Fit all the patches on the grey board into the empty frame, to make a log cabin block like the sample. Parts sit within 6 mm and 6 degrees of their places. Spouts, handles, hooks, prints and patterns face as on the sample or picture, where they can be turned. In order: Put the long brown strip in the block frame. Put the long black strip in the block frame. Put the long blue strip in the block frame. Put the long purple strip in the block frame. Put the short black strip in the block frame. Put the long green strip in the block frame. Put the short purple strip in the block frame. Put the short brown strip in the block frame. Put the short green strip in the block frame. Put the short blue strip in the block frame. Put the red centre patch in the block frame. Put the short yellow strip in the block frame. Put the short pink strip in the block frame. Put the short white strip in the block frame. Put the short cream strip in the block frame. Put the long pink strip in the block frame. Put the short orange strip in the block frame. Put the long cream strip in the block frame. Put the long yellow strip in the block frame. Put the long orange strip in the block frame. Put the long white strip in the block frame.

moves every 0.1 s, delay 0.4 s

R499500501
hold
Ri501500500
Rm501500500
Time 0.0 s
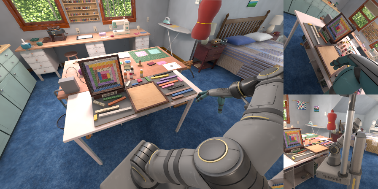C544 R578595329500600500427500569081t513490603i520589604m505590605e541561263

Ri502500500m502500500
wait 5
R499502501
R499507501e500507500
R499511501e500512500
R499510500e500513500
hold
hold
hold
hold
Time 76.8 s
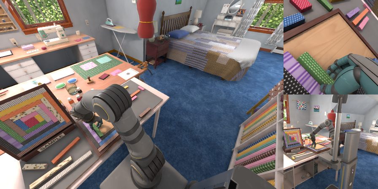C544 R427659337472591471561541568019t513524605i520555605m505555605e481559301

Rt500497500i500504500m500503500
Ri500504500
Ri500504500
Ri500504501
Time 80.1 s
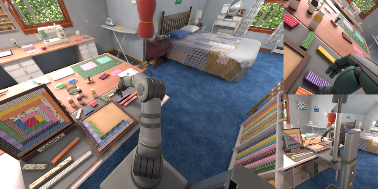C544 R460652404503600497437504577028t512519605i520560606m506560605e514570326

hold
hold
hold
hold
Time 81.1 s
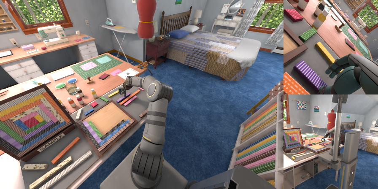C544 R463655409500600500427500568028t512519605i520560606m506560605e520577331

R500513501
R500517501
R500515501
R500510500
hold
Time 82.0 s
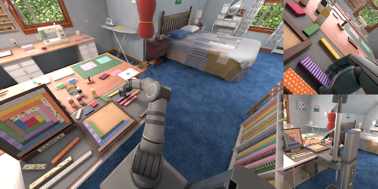C544 R463662409500600500427500568028t512519605i520560606m506560605e520580333

R501501499
R502502498
hold
hold
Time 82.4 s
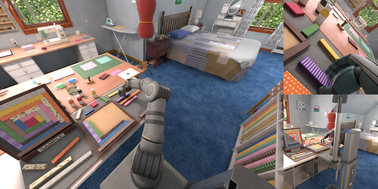C544 R462662410500600500427501568028t512519605i520560606m506560605e519581334

hold
Rt500503500i500496500m500497500
R500501500t500506500i500494500m500495500
Ri500494500m500495500
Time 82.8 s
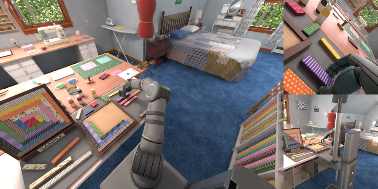C544 R462662409500600500427500568028t512519605i520560606m506560605e519581333

Rt500505500i500496500m500495500
Rt501503499i500498499m500499499
R500498500t501507498i500496499m500498499
R500489500t501511497i499494498m499497498
R499478499t501510497
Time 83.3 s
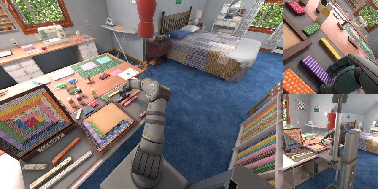C544 R462662409500600500427500568019t512523605i520555606m506555606e519581333

R498471493499500499500t501511497i499493498m500495498
R497472484498500498500
R495479472496500496500
R493487461495500494500
R490493451493500493500
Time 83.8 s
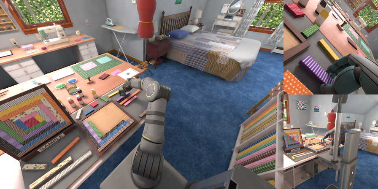C544 R462658409500600500427500568018t513524604i520555605m505555605e519577331

R489495446493500493500
R489497443493500493500
R490498442493499493500
R490499441493499493500
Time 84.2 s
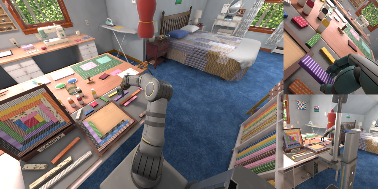C544 R460651398506600495427508568018t513524604i520554605m506555605e516568323

R490501442493500494500
R489503442493500494500
R489504443493500493500
R490504446494500493500
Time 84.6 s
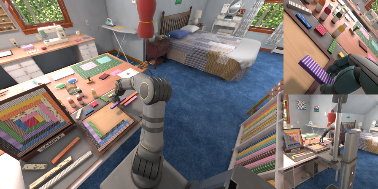C544 R457650377514598487428519567018t513524604i520554605m506555605e511558312

R491505452494500493500
R493507463494500494500
R495508474495500496500
R497506486e500501503
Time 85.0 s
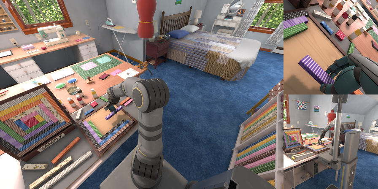C544 R453651355522595479430531565018t513524604i520554605m506555605e506553301

hold
hold
hold
hold
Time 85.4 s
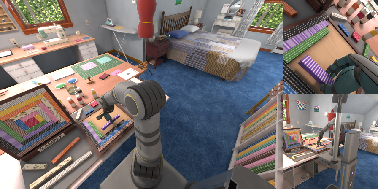C544 R451653342529592474433539563018t513524604i520554605m506555605e504552298

hold
hold
R501499502
hold
hold
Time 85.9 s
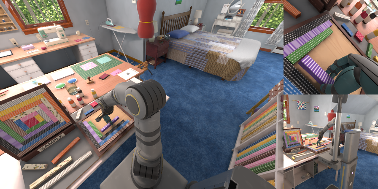C544 R451653341529592473433539562018t513524604i520554605m506555605e504552299

hold
R501509501499501499500
R502517502498503499500
R503518500
R503511497
R501505492
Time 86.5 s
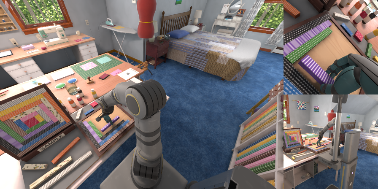C544 R451653342529592473433539563018t513524604i520554605m506555605e504553300

R499502491
R498501493
hold
hold
